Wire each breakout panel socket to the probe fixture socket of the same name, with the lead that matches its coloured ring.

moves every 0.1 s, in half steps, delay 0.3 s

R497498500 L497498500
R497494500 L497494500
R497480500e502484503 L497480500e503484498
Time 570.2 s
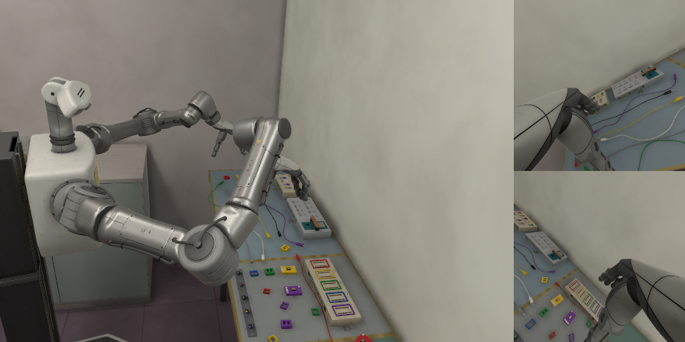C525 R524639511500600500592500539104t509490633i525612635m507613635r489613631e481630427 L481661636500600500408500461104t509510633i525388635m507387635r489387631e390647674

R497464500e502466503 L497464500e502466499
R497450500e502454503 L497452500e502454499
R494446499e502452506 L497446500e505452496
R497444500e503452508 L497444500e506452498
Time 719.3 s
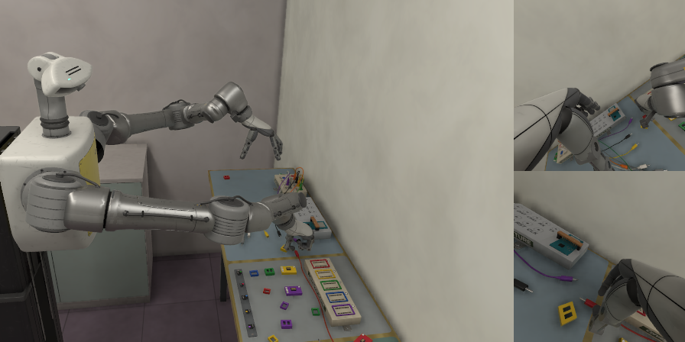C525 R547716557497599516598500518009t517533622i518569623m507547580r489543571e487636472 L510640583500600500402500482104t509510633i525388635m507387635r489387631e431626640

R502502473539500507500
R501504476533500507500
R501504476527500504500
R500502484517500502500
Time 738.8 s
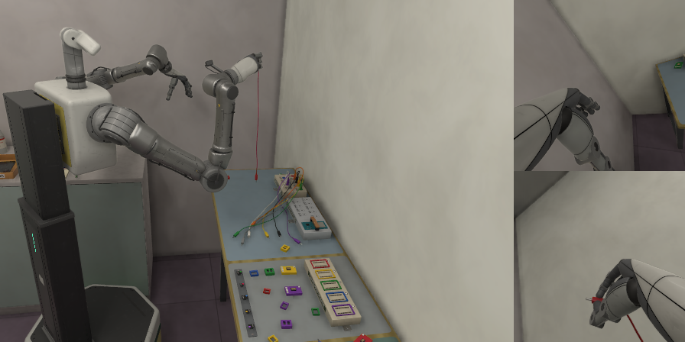C525 R502576670532507594577440478000t518540622i520561624m507549567r489547560e465674609 L412640758500600500428500430104t509510633i525388635m507387635r489387631e314626760

Rt504510496
Rt504510496
Rt504510496
Rt504510496
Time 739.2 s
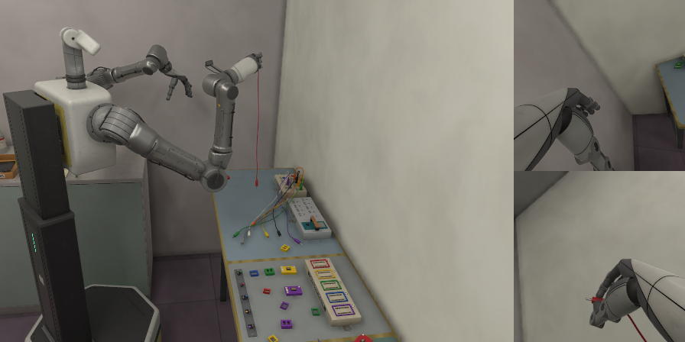C525 R502576670532507594577440478000t518540622i520561624m507549567r489547560e465674609 L412640758500600500428500430104t509510633i525388635m507387635r489387631e314626760

Rt504510496
Rt504510496
Rt504510496
Rt504510496
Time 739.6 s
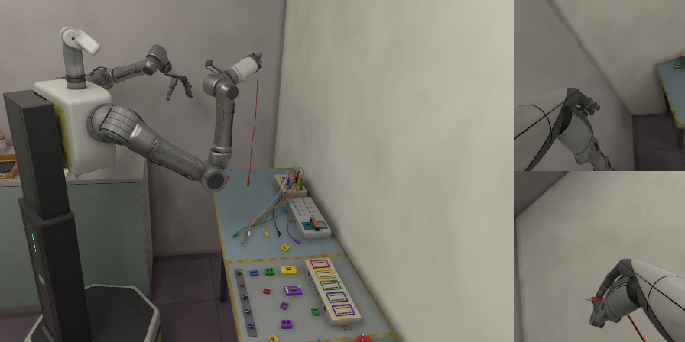C525 R502576670532507594577440478000t518540622i520561624m507549567r489547560e465674609 L412640758500600500428500430104t509510633i525388635m507387635r489387631e314626760

Rt504510496
Rt504510496
Rt504510496
Rt504510496
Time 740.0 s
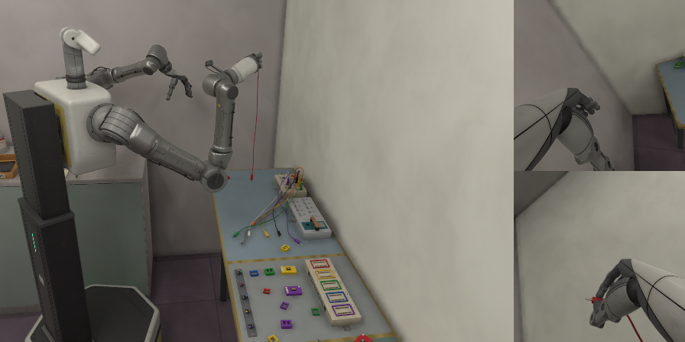C525 R502576670532507594577440478000t518540622i520561624m507549567r489547560e465674609 L412640758500600500428500430104t509510633i525388635m507387635r489387631e314626760

Rt504510496
Rt504510496
Rt504510496
Rt504510496
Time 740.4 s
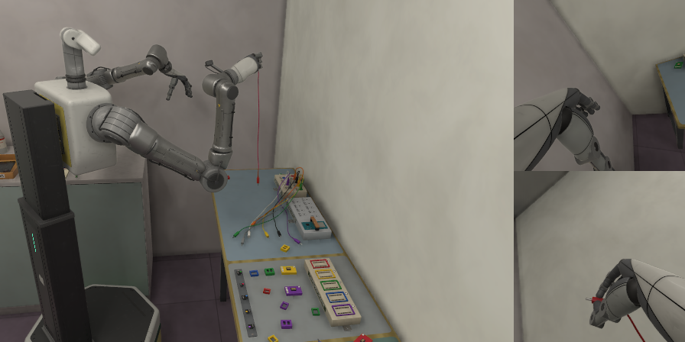C525 R502576670532507594577440478000t518540622i520561624m507549567r489547560e465674609 L412640758500600500428500430104t509510633i525388635m507387635r489387631e314626760

Rt504510496
Rt504510496
Rt504510496
Rt504510496
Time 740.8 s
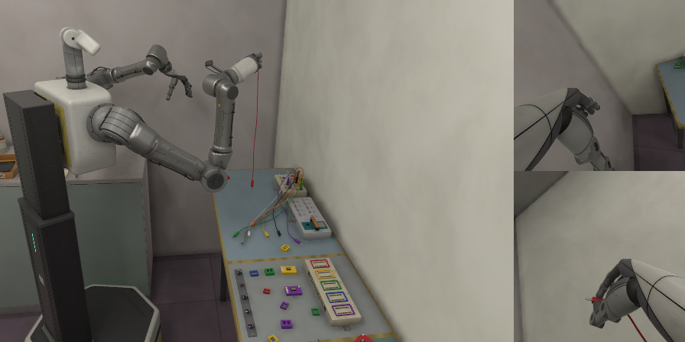C525 R502576670532507594577440478000t518540622i520561624m507549567r489547560e465674609 L412640758500600500428500430104t509510633i525388635m507387635r489387631e314626760

Rt504510496
Rt504510496
Rt504510496
Rt504510496
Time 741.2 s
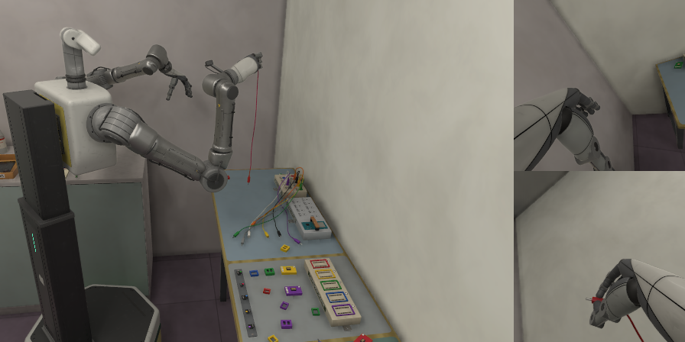C525 R502576670532507594577440478000t518540622i520561624m507549567r489547560e465674609 L412640758500600500428500430104t509510633i525388635m507387635r489387631e314626760

Rt504510496
Rt504510496
Rt504510496
Rt505510496
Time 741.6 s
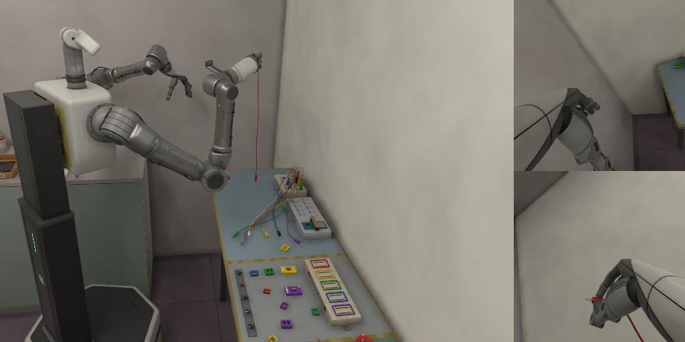C525 R502576670532507594577440478000t518540622i520561624m507549567r489547560e465674609 L412640758500600500428500430104t509510633i525388635m507387635r489387631e314626760

Rt505510496
Rt505510496
Rt505510496
Rt505510496
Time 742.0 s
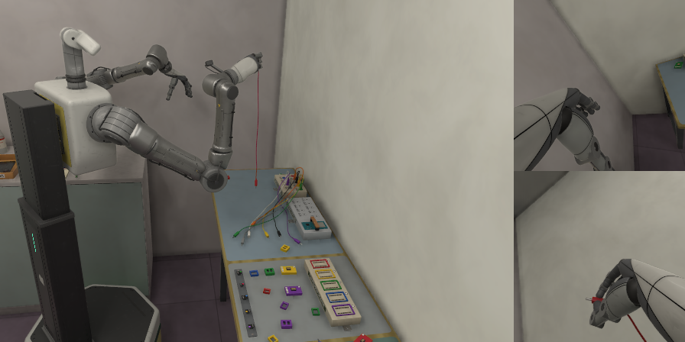C525 R502576670532507594577440478000t518540622i520561624m507549567r489547560e465674609 L412640758500600500428500430104t509510633i525388635m507387635r489387631e314626760

Rt505510496
Rt505510496
Rt505510496
Rt505510496
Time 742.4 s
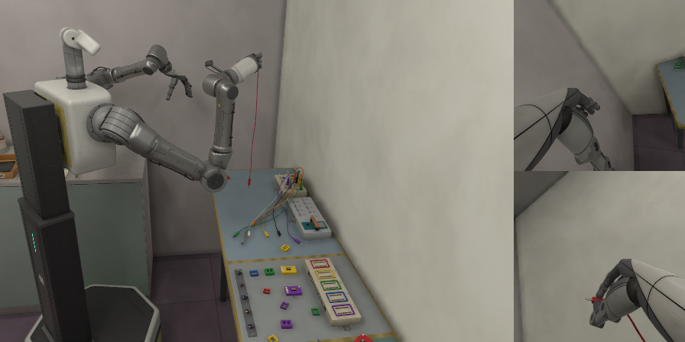C525 R502576670532507594577440478000t518540622i520561624m507549567r489547560e465674609 L412640758500600500428500430104t509510633i525388635m507387635r489387631e314626760

Rt505510496
Rt505510496
Rt505510496
Rt505510496
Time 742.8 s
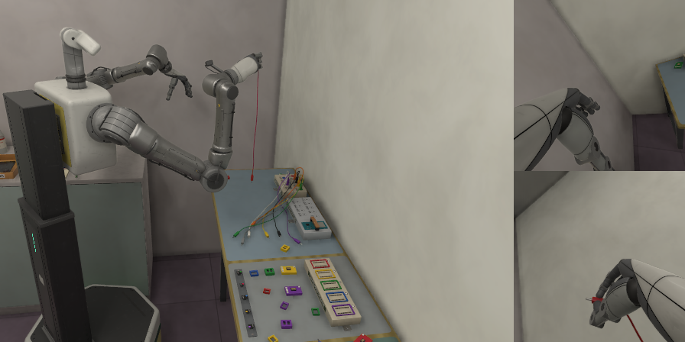C525 R502576670532507594577440478000t518540622i520561624m507549567r489547560e465674609 L412640758500600500428500430104t509510633i525388635m507387635r489387631e314626760

Rt505510496
Rt505510496
Rt505510496
Rt505510496
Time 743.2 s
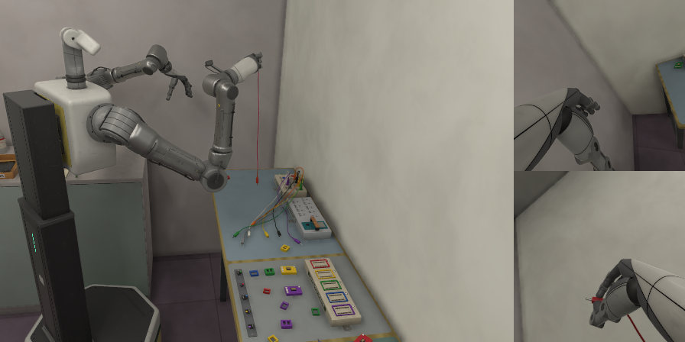C525 R502576670532507594577440478000t518540622i520561624m507549567r489547560e465674609 L412640758500600500428500430104t509510633i525388635m507387635r489387631e314626760

Rt505510496
Rt505510496
Rt505510496
Rt505510496
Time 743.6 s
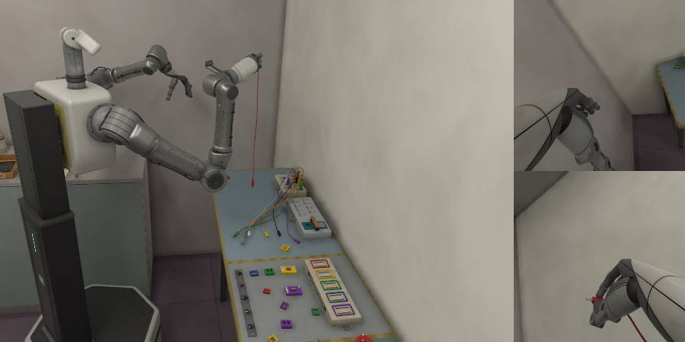C525 R502576670532507594577440478000t518540622i520561624m507549567r489547560e465674609 L412640758500600500428500430104t509510633i525388635m507387635r489387631e314626760

Rt505510496
Rt505510496
Rt505510496
Rt505510496
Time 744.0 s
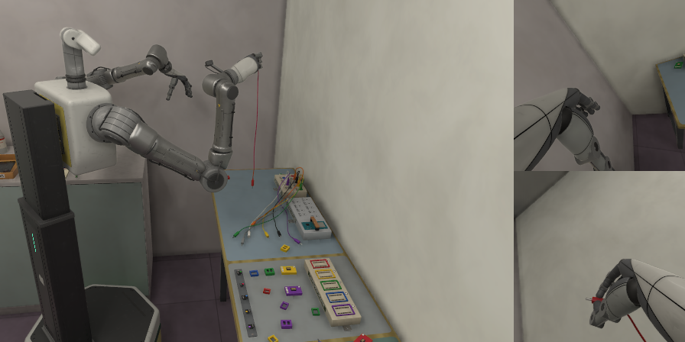C525 R502576670532507594577440478000t518540622i520561624m507549567r489547560e465674609 L412640758500600500428500430104t509510633i525388635m507387635r489387631e314626760

Rt505510496
Rt505510496
Rt505510496
Rt505510496
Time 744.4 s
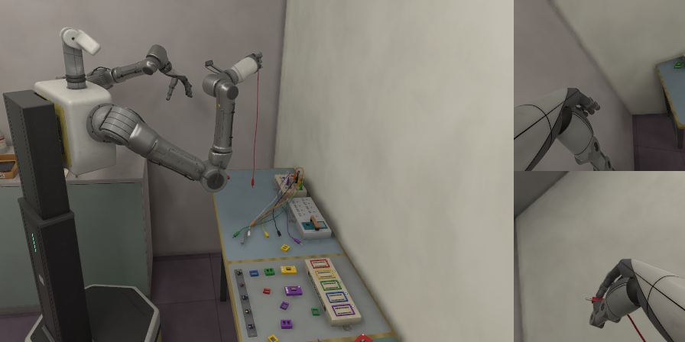C525 R502576670532507594577440478000t518540622i520561624m507549567r489547560e465674609 L412640758500600500428500430104t509510633i525388635m507387635r489387631e314626760

Rt505510496
Rt505510496
Rt505510496
Rt505510496
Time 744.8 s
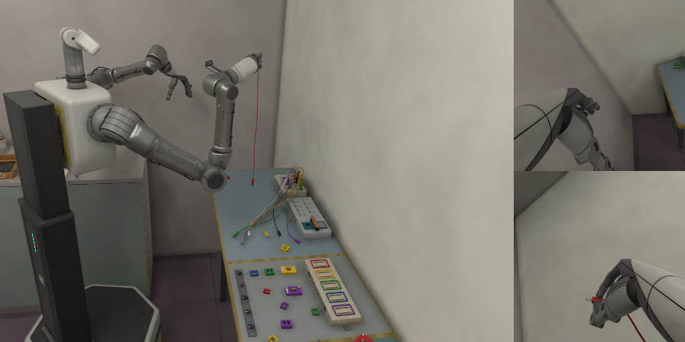C525 R502576670532507594577440478000t518540622i520561624m507549567r489547560e465674609 L412640758500600500428500430104t509510633i525388635m507387635r489387631e314626760

Rt505510496
Rt505510496
Rt505510496
Rt505510496
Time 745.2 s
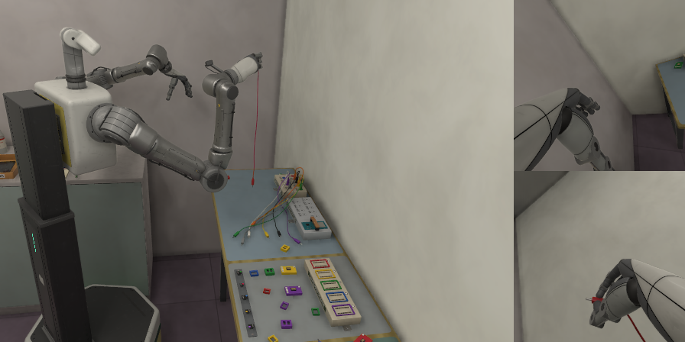C525 R502576670532507594577440478000t518540622i520561624m507549567r489547560e465674609 L412640758500600500428500430104t509510633i525388635m507387635r489387631e314626760

Rt505510496
Rt505510496
Rt505510496
Rt505510496
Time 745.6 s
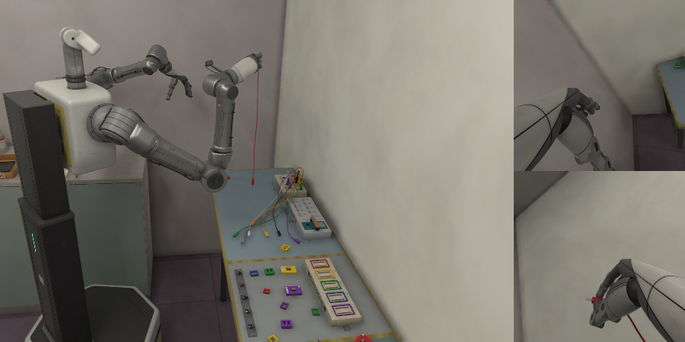C525 R502576670532507594577440478000t518540622i520561624m507549567r489547560e465674609 L412640758500600500428500430104t509510633i525388635m507387635r489387631e314626760

R496498495t505510496
R485502471496500498500t505510496
R468506441490500497500t505510496
R457508414483500495500t505511496i501489495e524496437
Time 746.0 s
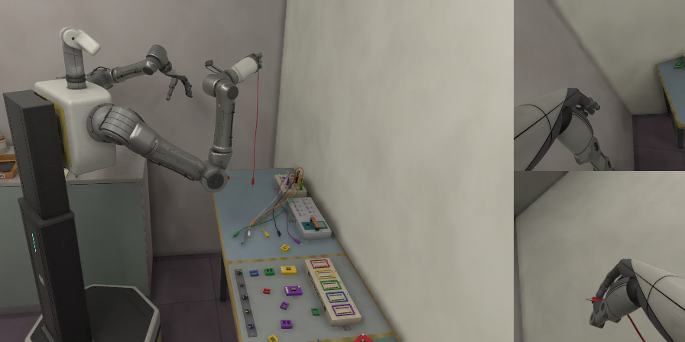C525 R502576670532507594577440478000t518540622i520561624m507549567r489547560e465674609 L412640758500600500428500430104t509510633i525388635m507387635r489387631e314626760

R450510402479500493500t506514494i502487493e530488425
R446512397475500491500t506516493i503485492e535478409
R446516397470500491500t506518492i503483490e534470401
R454534406467498490500t506520491i500480487e519482398
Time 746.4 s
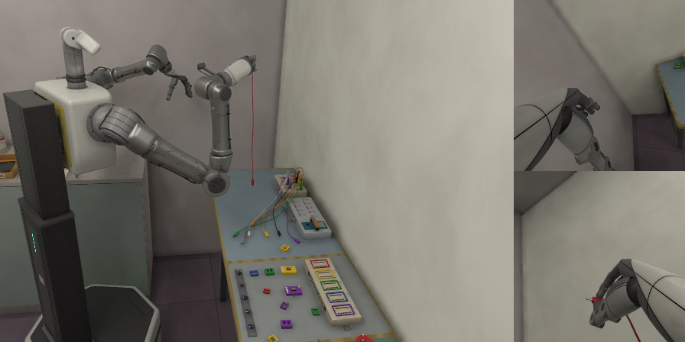C525 R495578657533514593575436483000t518540622i519561624m507549567r489547560e469674600 L412640758500600500428500430104t509510633i525388635m507387635r489387631e314626760

R461554419464498490500t507522489i498478485e499504396
R479576448463500489500t507522489i503479486e474532409
R495592481462500487500t507523489i504480487e454554426
R510600510460500488500t507523489e448556441
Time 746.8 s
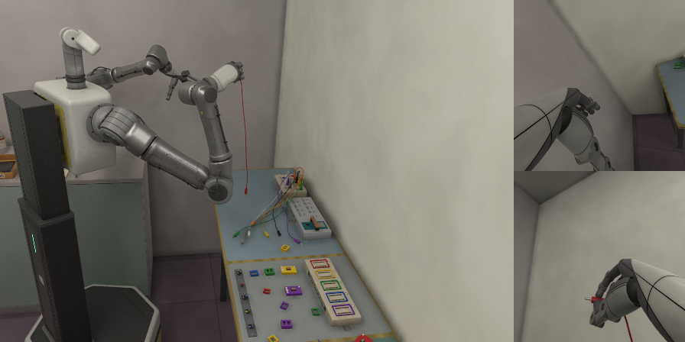C525 R484585636535531589570429498000t518541622i520561623m507549567r489547560e475669580 L412640757500600500428500430104t509510633i525388635m507387635r489387631e314626760

R518598526460500488500t507519492i504484491r500500499e453546453
R522596531460498488500t506514494i502488494e461526441
R523594533460500488500t507516493i503486493e478492411
R526590536459500487500t507518492i504484491e493468411
